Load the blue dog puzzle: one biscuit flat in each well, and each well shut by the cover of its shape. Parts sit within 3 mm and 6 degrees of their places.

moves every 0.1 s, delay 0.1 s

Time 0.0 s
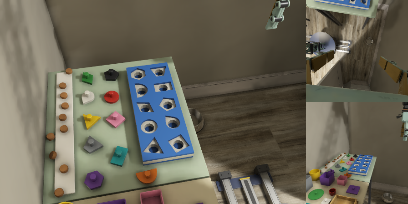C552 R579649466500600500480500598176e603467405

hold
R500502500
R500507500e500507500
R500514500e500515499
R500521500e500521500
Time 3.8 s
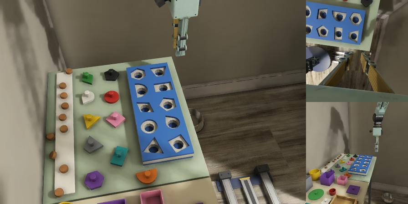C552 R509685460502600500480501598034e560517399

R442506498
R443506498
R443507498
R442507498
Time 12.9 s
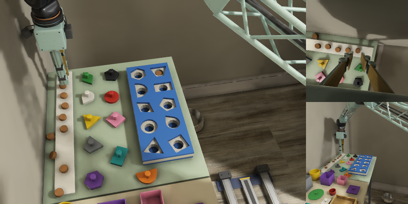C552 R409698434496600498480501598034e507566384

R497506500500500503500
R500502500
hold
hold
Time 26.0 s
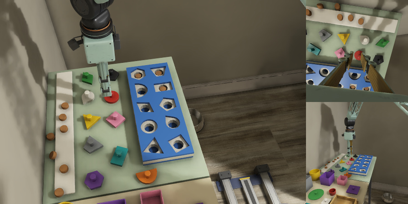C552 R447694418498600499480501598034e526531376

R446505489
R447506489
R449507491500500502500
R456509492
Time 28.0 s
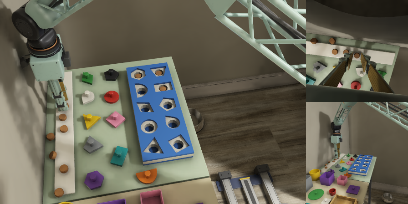C552 R414704411497600499480500598034e507554371

R500503500
hold
R500500500500500500488
hold
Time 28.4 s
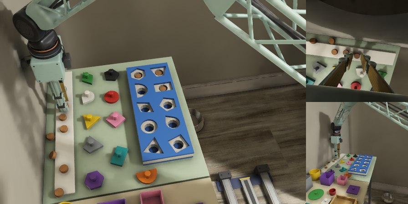C552 R414705411497600499480500598034e507555371

hold
hold
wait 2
R503494501
R509487502
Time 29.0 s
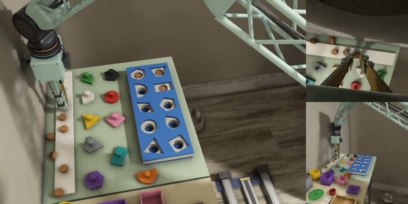C552 R414704411497600499480500598022e507554371

R526482506
R541482509
R552485511
R554488511
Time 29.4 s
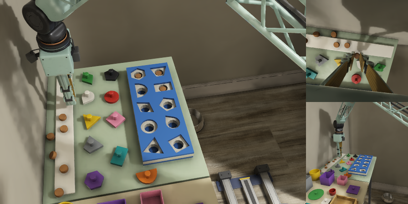C552 R427698414496600500480499598022e517540373

R555492511
R555493511
R555494511
R556495512
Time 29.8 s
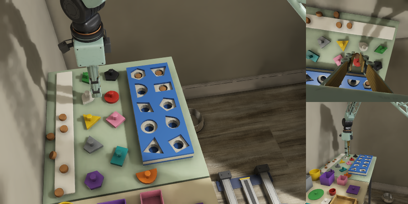C552 R450694419495600500480499598022e530527377

R556498512
R554500512
R548502510
R539505508
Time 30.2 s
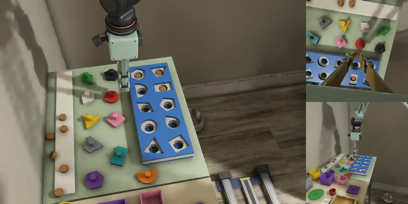C552 R472693424495600499480499598022e541519381

R524508505
R511509502
R503507501
hold
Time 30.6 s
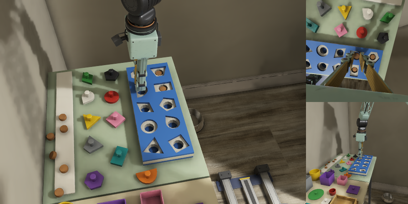C552 R481697426496600499480500598022e543519384

hold
hold
hold
R500504499
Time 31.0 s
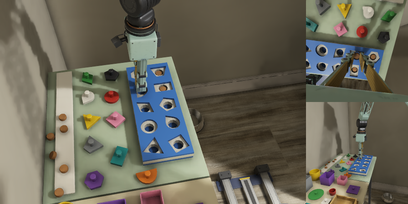C552 R481697426497600499480500598022e543519384

R500507499
R500508500
R500505500500500500511
hold
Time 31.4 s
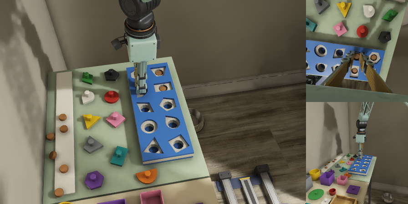C552 R481699426497600499480500598022e541521384

hold
R501500500
hold
hold
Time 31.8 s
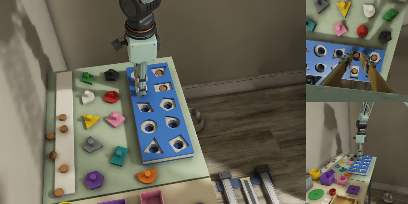C552 R481700426497600499480500598033e541521384

hold
R495494498
R487488495
R471487489500500501500
R457490484
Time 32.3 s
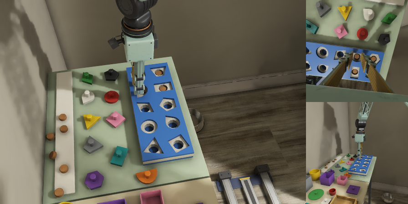C552 R476696424496600499480500598033e540520382

R449495479
R446497479500500501500
R446499479
R446500479
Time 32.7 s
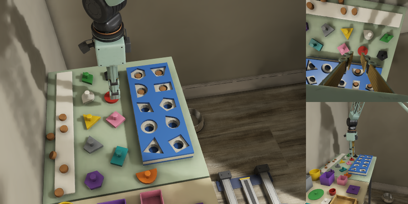C552 R454694415497600499480500598033e529526374

R446502479500499503500
R445504479
R446504479
R447506480
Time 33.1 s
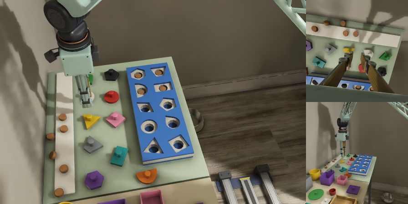C552 R431695405496600499479500598033e518536368

R454508482499500503500
R462510485
R476511491
R489511496500500503500
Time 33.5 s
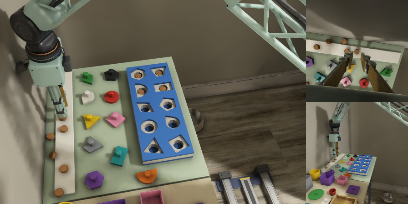C552 R415699398496600498479501598033e509546364

R498507500
hold
hold
hold
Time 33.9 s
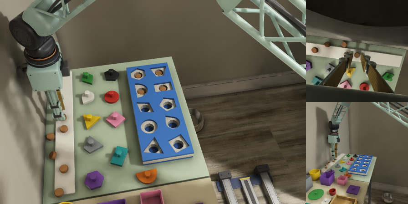C552 R415700398493600499480500598033e509546364

R500505501
R500510501
R500511500
R500507500
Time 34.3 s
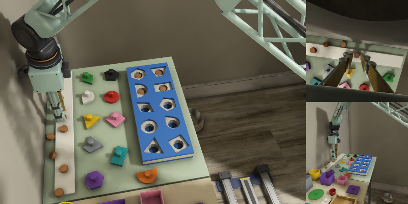C552 R415704398493600498479500598033e508548365

R500503500
hold
hold
R499500500500500500489
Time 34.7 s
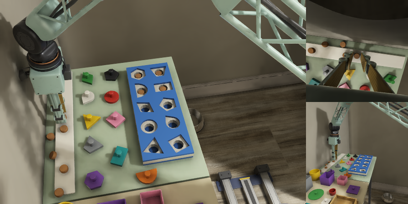C552 R415705398493600498479500598033e508548365

hold
R500500500
hold
hold
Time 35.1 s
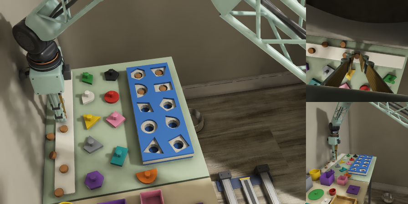C552 R415705398493600498479500598023e508549365

hold
R503493500
R509487501
R525482503
R541484505
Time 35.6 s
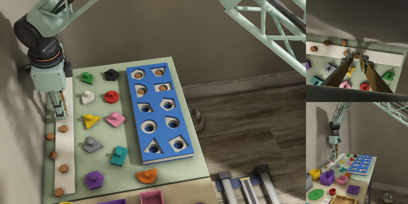C552 R419700399493600499479500598023e511543365

R551486506
R554489506
R555493506
R556494506
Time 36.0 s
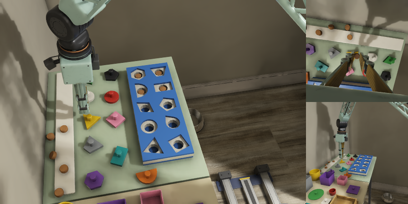C552 R441695402491600499480499598023e524528367

R555495506
R555496506
R556496506
R556498506
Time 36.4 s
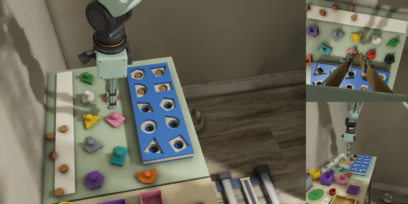C552 R465694405491600499480499598023e536517370

R555498506
R555499506
R555501506
R554502506
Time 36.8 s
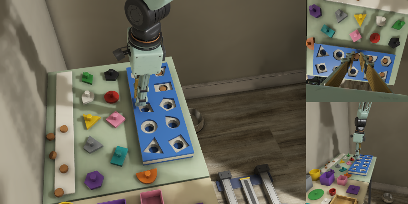C552 R488693408491600499480499598023e548509374

R547505505
R538506504
R524509503
R511509501
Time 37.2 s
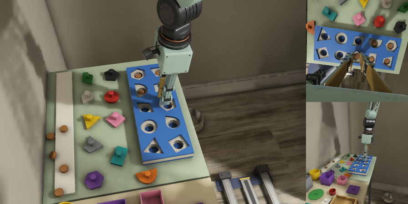C552 R504695411491600499479500598023e555507378

R503506500
R501503500
hold
hold
